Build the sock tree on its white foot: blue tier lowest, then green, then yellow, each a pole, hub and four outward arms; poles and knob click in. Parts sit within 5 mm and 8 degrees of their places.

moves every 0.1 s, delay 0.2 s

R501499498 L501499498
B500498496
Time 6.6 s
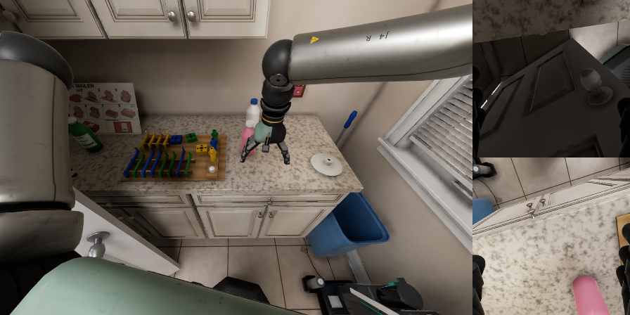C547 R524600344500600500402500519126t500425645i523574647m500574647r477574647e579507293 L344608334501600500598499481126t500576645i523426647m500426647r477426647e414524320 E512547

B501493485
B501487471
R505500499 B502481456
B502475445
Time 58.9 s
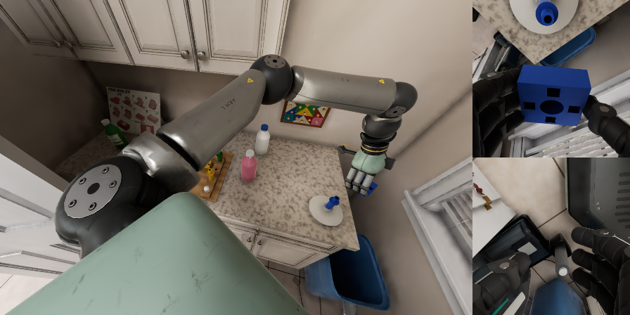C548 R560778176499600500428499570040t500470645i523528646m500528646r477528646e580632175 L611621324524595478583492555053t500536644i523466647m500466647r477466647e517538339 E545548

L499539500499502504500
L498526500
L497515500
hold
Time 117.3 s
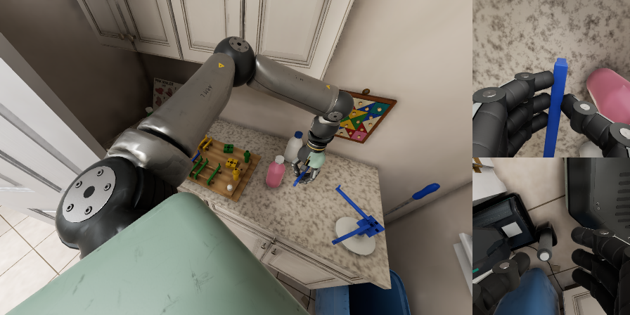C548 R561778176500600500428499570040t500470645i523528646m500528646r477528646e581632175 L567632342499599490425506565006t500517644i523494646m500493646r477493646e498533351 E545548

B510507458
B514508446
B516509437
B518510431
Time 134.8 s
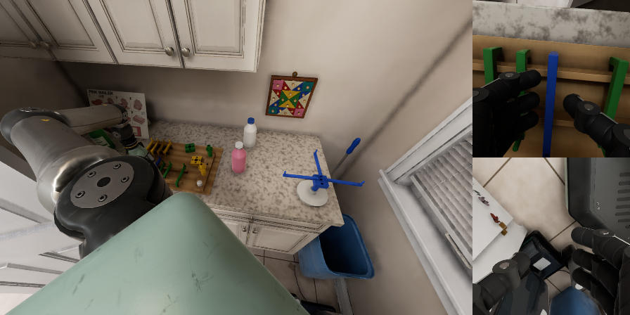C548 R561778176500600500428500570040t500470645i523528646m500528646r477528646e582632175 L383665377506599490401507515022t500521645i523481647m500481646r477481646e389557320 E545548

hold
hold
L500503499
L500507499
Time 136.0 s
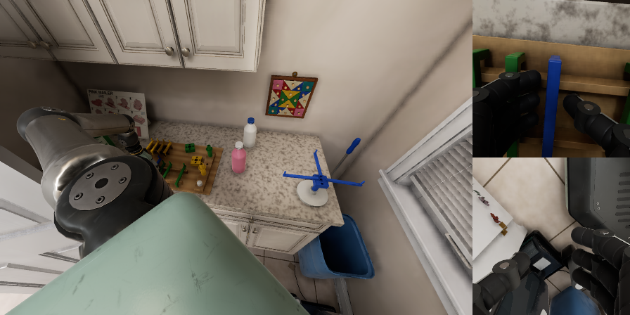C548 R561778176500600500428500570040t500470645i523528646m500528646r477528646e582632175 L384676377505599490401507514022t500521645i523481647m500481646r477481646e391559324 E545548

L500499499
hold
Lt500499500i500502500m500501500r500501500
L501499499500499500500t500496500i500505500m500505500r500504500
Le502495505
L501499499t500496500i500505500m500505500r500504500
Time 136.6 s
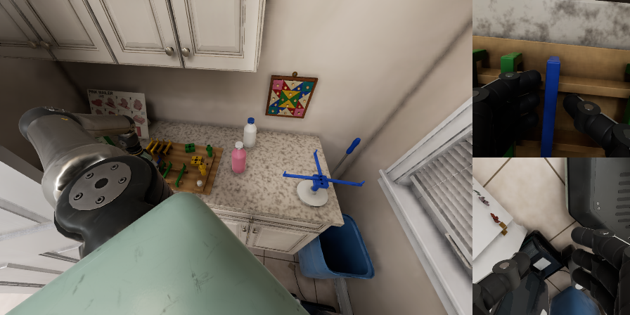C548 R562778176500600500428500570040t500470645i523528646m500528646r477528646e582632175 L384676377505599490401507514022t500521645i523481647m500481646r477481646e392560324 E545548

Lt500496500i500505500m500505500r500504500
Lt500496500i500505500m500505500r500504500
Lt500496500i500505500m500505500r500504500
Lt500501500i500505500m500501500r500504500
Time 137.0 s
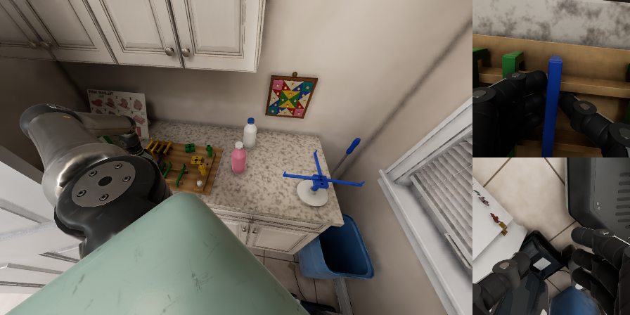C548 R561778176500600500428500570040t500470645i523528646m500528646r477528646e582632175 L384677377505599490401507513012t500517645i523487647m500487647r477486646e392559325 E545548

Lt500499500i500501500m500501500r500499500
Lt500490496i500505498m500506498r500504498
Lt500479490i500509495m500511495r500509496
Lt500474486i500513494m500514494r500513495
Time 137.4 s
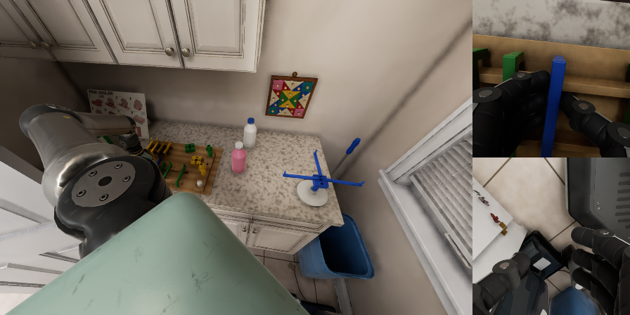C548 R561778176500600500428500570040t500470645i523528646m500528646r477528646e582632175 L384677377505599490401507513010t500517645i523490647m500489647r477488647e392559325 E545548

Lr500513495
Li500513494m500514494
hold
L500498499
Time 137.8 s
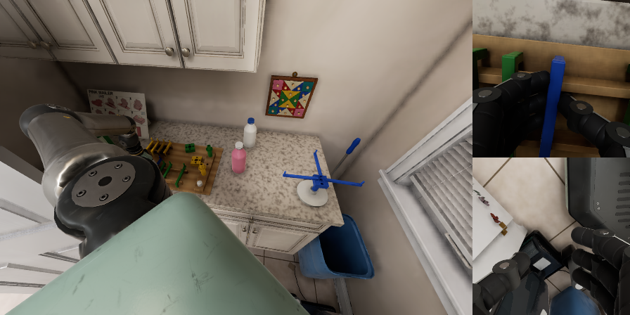C548 R562778176500600500428500570040t500470645i523528646m500528646r477528646e582632175 L384677377505599490401507513006t500514644i523491646m500490647r477489646e392559325 E545548

L500491499
L502484498
L508477497500502500500
L517472496501505501500
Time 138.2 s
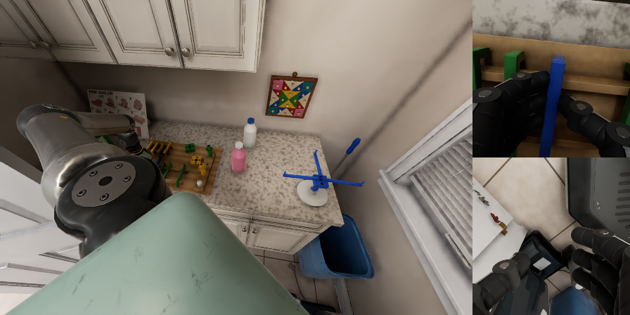C548 R562778176500600500428500570040t500470645i523528646m500528646r477528646e582632175 L384674377505599490401507513006t500513644i523491646m500490647r477489646e392558324 E545548

L531473493505509504500e484496473
L543475491509513507500e482499469
L550480490514514509500
L553485489517515511500
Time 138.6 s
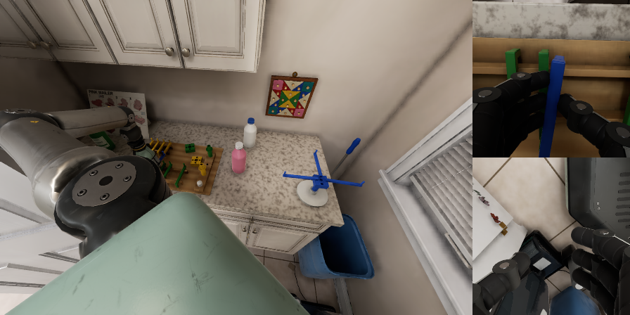C548 R562778176500600500428500570040t500470645i523528646m500528646r477528646e582632175 L394664375500600496403501523006t500513644i523491646m500490647r477489646e387556316 E545548

L556487489517515510500
L556490489515515508500e500499500
L555492489510516505500e505502511
Re499500500 L554494489504516503500e510502522
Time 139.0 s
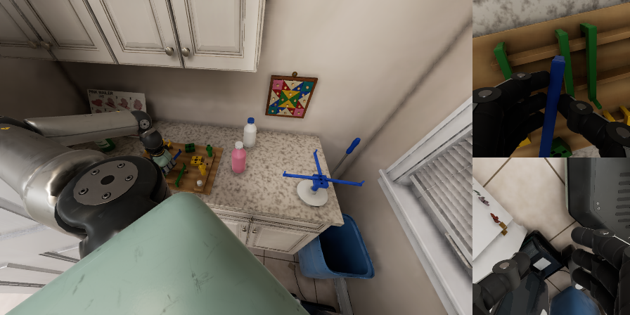C548 R561778176500600500428500570040t500470645i523528646m500528646r477528646e583632176 L416657372486597521412478541006t500513644i523491646m500490647r477489646e382554308 E545548

L553496487500517502500e515503528
L555497487500519501500e518500532
Re500501500 L552501486499519502500e521503534
L554501485499520502500
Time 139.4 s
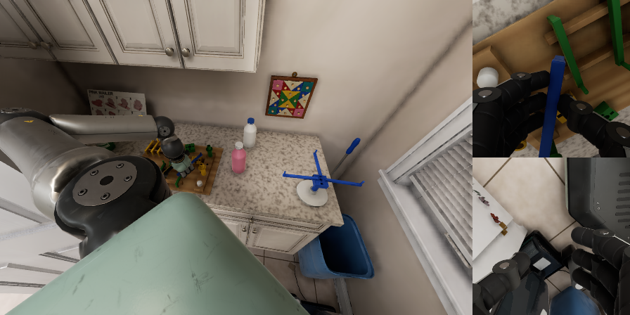C548 R561778176500600500428500570040t500470645i523528646m500528646r477528646e582632175 L439655367488595530426471560006t500513644i523491646m500490647r477489646e386555316 E545548

L552502486500520501500
L550504485500520501500
L550504486500520501500
L548505487500521502500
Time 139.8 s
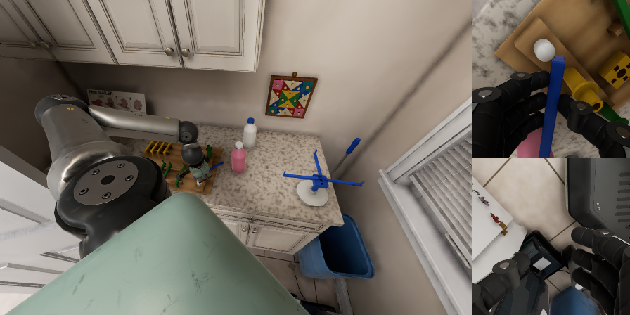C548 R561778176500600500428500570040t500470645i523528646m500528646r477528646e582632175 L462656361495594532448470580006t500513644i523491646m500490647r477489646e397556332 E545548

L546506487500521502500t500477488r500513494
L544506487500520502500
L543506488500520502500e543504523
L543506489501521502500e542503521
